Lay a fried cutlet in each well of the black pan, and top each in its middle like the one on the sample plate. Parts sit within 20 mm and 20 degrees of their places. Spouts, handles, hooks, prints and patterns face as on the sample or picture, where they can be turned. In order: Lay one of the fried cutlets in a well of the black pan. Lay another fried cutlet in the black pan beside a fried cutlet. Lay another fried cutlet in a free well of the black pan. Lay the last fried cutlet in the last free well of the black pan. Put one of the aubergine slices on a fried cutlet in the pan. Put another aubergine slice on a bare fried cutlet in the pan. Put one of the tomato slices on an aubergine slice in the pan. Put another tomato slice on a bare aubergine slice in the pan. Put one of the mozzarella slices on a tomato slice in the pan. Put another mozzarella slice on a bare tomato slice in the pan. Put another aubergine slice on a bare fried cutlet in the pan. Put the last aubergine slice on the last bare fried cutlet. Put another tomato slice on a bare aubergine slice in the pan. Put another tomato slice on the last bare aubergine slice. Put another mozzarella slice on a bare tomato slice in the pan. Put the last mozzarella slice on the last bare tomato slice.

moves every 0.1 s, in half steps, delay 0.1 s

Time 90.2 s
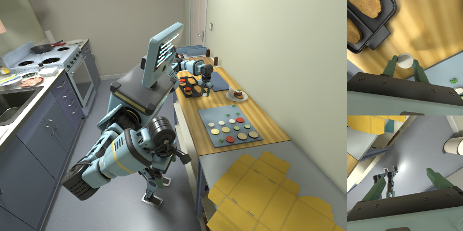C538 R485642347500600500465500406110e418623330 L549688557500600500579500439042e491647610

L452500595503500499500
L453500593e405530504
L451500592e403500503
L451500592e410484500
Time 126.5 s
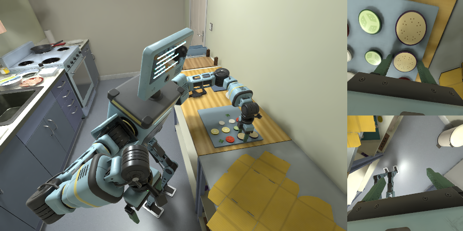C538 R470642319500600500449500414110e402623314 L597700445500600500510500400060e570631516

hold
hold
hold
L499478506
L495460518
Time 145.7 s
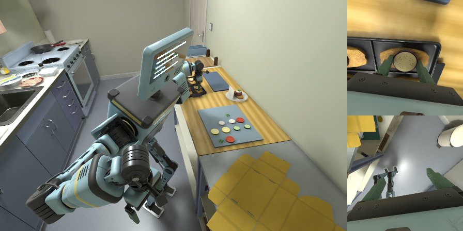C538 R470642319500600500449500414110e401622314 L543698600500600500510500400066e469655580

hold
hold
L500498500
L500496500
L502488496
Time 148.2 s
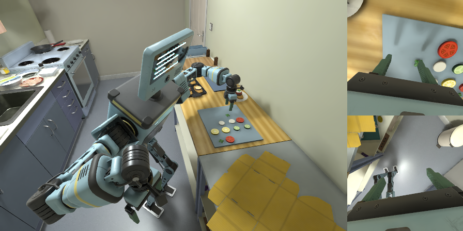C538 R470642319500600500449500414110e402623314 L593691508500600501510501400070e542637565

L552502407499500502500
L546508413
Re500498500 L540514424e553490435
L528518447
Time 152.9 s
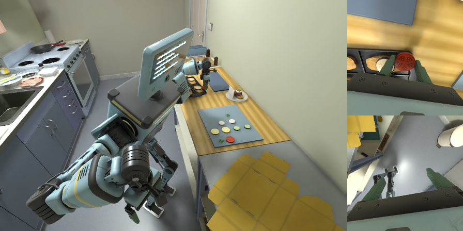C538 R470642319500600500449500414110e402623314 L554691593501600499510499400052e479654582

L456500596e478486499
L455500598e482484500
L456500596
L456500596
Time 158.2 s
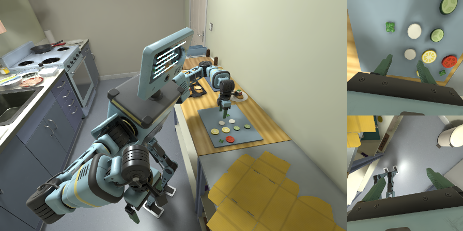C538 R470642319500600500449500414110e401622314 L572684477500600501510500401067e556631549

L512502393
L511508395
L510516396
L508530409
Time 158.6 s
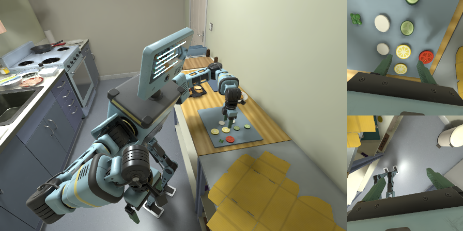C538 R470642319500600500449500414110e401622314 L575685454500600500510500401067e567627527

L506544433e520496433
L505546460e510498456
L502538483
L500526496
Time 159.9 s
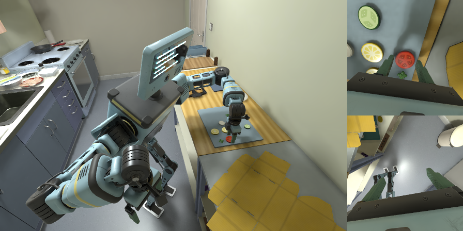C538 R470642319500600500449500414110e401622314 L577699440500600500510500400059e570629516

L500512500
hold
hold
L500502500500500500492
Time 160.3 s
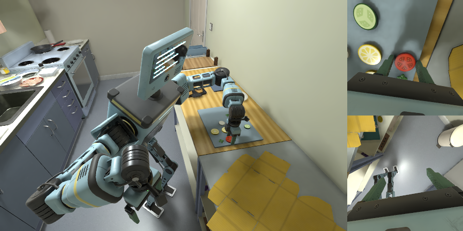C538 R470642319500600500449500414110e401622314 L577700440500600500510500400059e570630515

L500500500
L500498500
hold
hold
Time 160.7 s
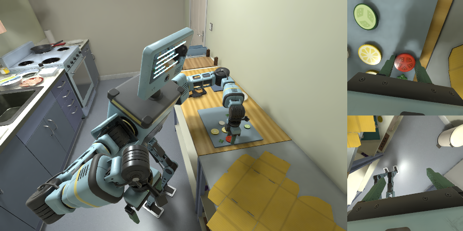C538 R470642319500600500449500414110e401622314 L577700440500600500510500400051e570629515

hold
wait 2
L501478503
L500458513
L496456546e488488548
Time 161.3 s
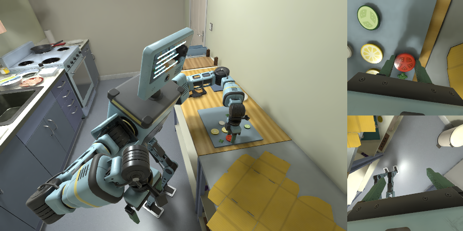C538 R471642318500600500449500414110e401622314 L577696441500600500510500400051e570627517

L494466580e476500583
L493478603
L490490608
L490496608
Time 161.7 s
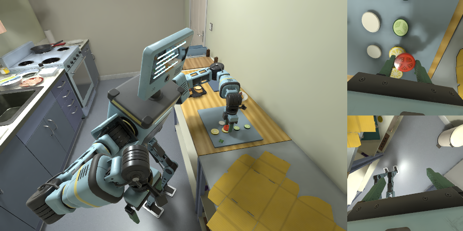C538 R470642319500600500449500414110e402623314 L575690462500600499510499401051e563628538

L488500607
L488500607
L486500608
L484500607
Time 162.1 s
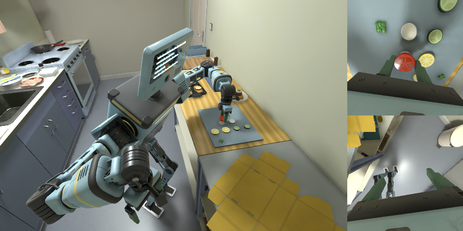C538 R470642319500600500449500414110e402623314 L572690485500600499510499400051e548633559

L484500607
L484500607
L482500606e405542558
L479498607e401536549
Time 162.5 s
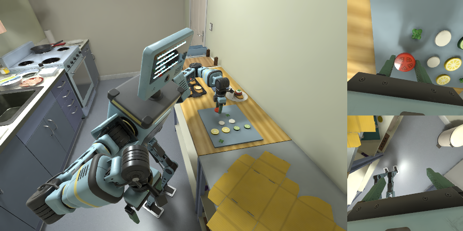C538 R470642319500600500449500414110e401623314 L568690509500600499510499400051e528643574

L479500607503500499500e402534539
L478500606e403536530
L476500605e405532522
L476500605e411526514
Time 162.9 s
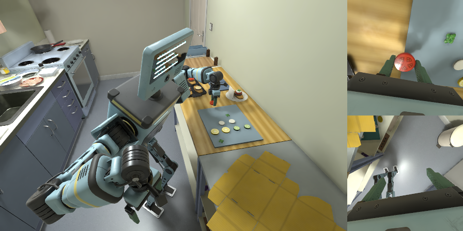C538 R470642319500600500449500414110e401622314 L563690533500600500510500400051e506650582

L476500605e413520510
L473500606e418514504
L472500603e423490504
L471500602e431480502
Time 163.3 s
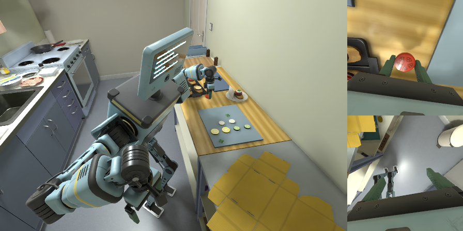C538 R470642319500600500449500414110e401622314 L557690556500600500510500400051e487652583

L470498604
L471498602
L469500601
L466502602
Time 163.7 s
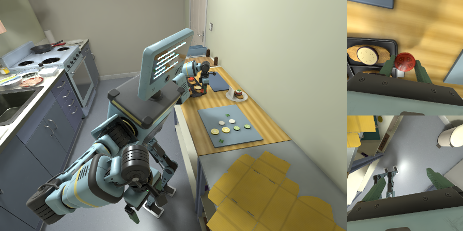C538 R470642319500600500449500414110e402623314 L550690578500600500510500400051e475652582

L465504599501500498500
L470510586
L477518569
L487524541
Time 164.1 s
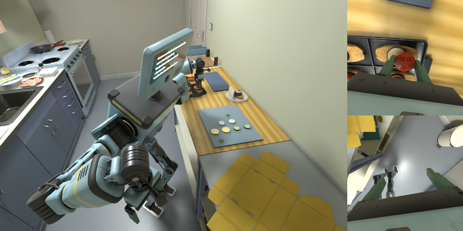C538 R470642319500600500449500414110e402623314 L544693598500600500510500400051e470652581

L494526515
L498516504
hold
hold
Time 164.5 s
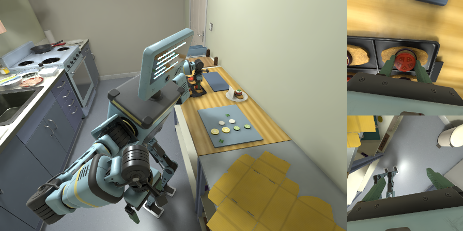C538 R470642319500600500449500414110e402623314 L543696600500600500510500400051e469653580

L501500498500500500510
hold
L500498500
hold
hold
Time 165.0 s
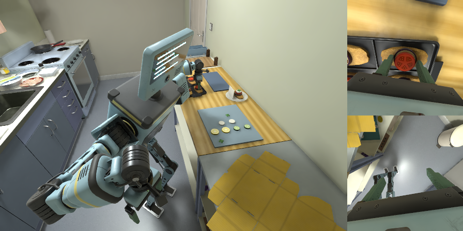C538 R470642319500600500449500414110e402623314 L543696600500600500510500400061e469653581

L500498500
L501494498
L503482495
L506470485
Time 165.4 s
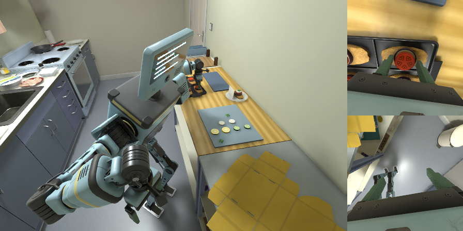C538 R470642319500600500449500414110e402623314 L543694599500600500510500400061e469652581

L519470456
L530476423e520492506
L536486406e530490507
L536494403499500502500e535498507
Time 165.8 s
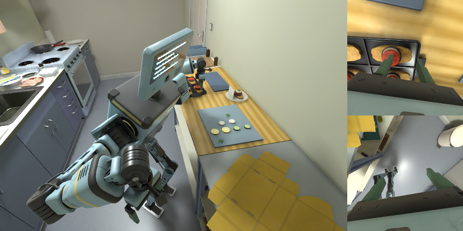C538 R470642319500600500449500414110e402622314 L549689585500600501510501400061e473651582

L535500401
L532502401
L533500400
L531500399
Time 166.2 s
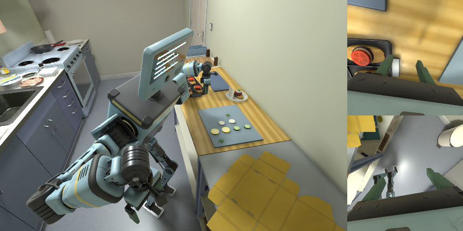C538 R470642319500600500449500414110e402623314 L556689563500600500510500400061e484651583

L528500400
L527500399
L525500398
L525500398
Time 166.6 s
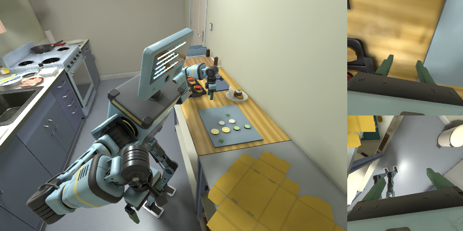C538 R470642319500600500449500414110e402623314 L562689540500600500510500400061e500649583

L522500399e584474486
L520500398
L519502397
L519500397
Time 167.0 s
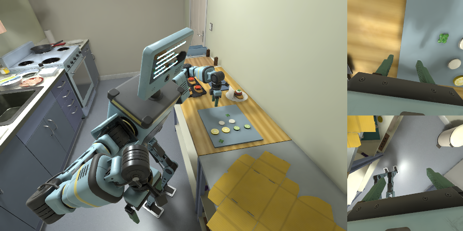C538 R470642319500600500449500414110e402622314 L567689517500600500510500400061e520643578

L517500396
L516502398
L513504398499500502500
L511508402
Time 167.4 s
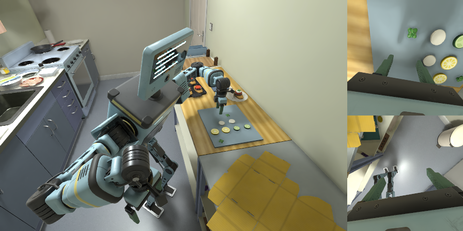C538 R470642319500600500449500414110e402622314 L571689494500600500510500400061e541637565

L509516414
L506524433
L503528461
L501526485
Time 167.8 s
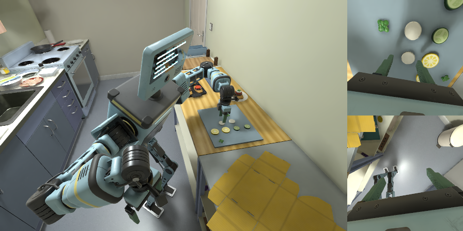C538 R470642318500600500449500414110e402622314 L572694480500600500510500400061e553633554

L500514496
L500504500
hold
hold
L497504496500500500487
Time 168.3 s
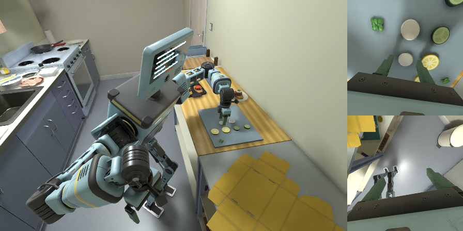C538 R470642319500600500449500414110e402622314 L572696479500600500510500400061e553633554

L494508494
L496518495
L496524498
L498520499
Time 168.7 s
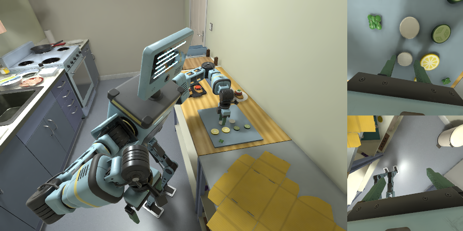C538 R470642319500600500449500414110e401622314 L571699478500600500510500400048e554634553

L500510500e503492499
L502504501
hold
hold
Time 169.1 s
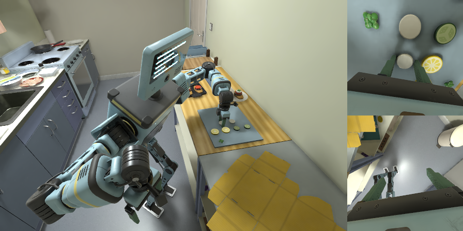C538 R470642319500600500449500414110e401622314 L571700478500600500510500400048e554633552

L500500500500500500493
L500498500
hold
hold
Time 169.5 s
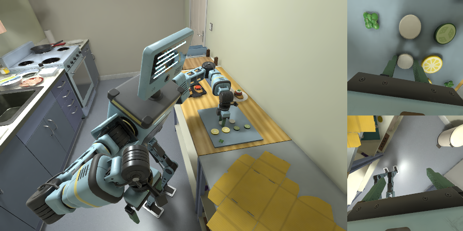C538 R470642319500600500449500414110e402622314 L571700478500600500510500400042e554633552

hold
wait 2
L499478502
L500456509
L498448538
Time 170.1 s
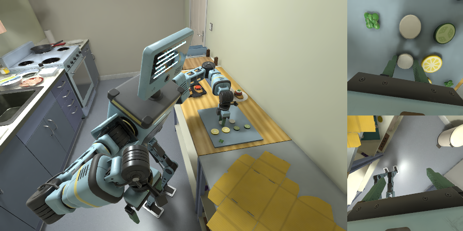C538 R471642319500600500449500414110e402622314 L571697479500600500510500400042e553632554

L496452568
L492468591
L489484601
L489494605
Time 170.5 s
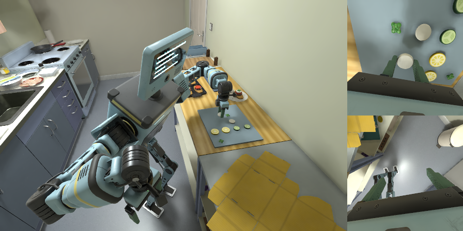C538 R470642319500600500449500414110e401622314 L570688495500600500510500400042e538637568

L488498604501500498500
L488500604e409546544
L485500605e409538535
L485500605
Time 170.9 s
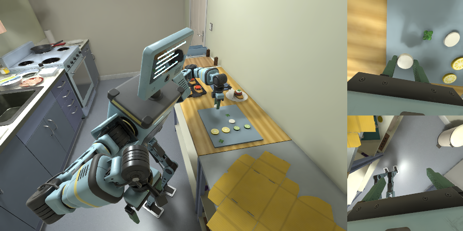C538 R470642319500600500449500414110e401623314 L567688517500600499510499400042e518648578

L483500604
L481500603e416510517
L481500603e417498515
L480500602e422494511
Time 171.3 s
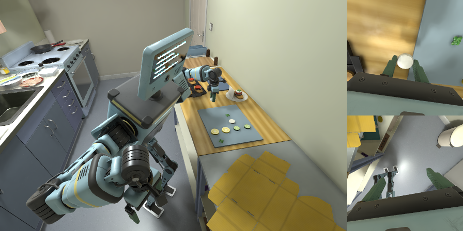C538 R470642319500600500449500414110e402623314 L563688541500600500510500400042e498652583

L480500602e428488507
L477500603e436494502
L475498602e442502499
L475500602
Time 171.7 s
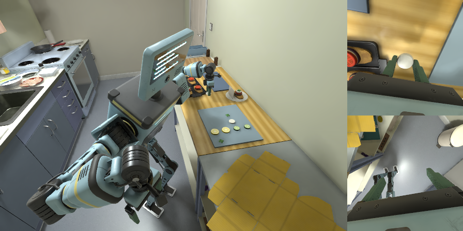C538 R470641319500600500449500414110e401622314 L558688563500600499510499401042e484651583

L473502601
L472500600
L472500600
L470500599
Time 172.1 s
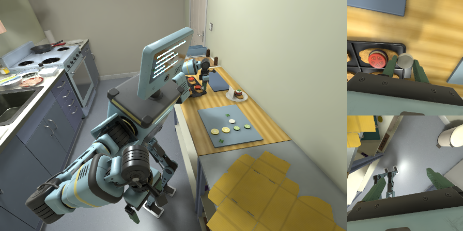C538 R470642319500600500449500414110e401622314 L552688586500600500510500401042e476651582

L469500601
L467498600501500498500
L465500599
L465500599
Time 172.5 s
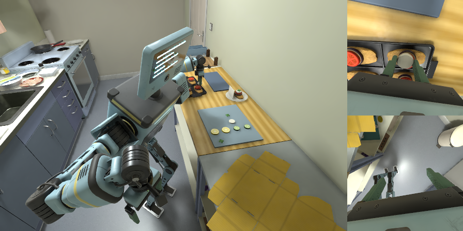C538 R470642319500600500449500414110e401622314 L544688608500600499510499401042e474650582

L465500599
L464502598
L464506594
L469510579
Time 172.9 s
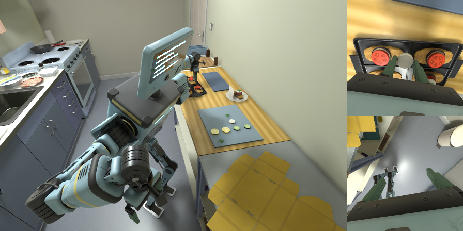C538 R470642319500600500449500414110e401622314 L536688630500600499510499401042e477646583

L475516564
L487522538
L497524514
L503516504
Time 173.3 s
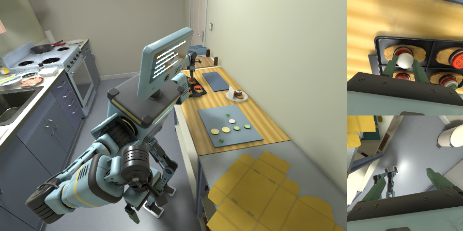C538 R470642319500600500449500414110e401622314 L531692641500600499510499400042e481646583

hold
hold
hold
L500500500500500500514
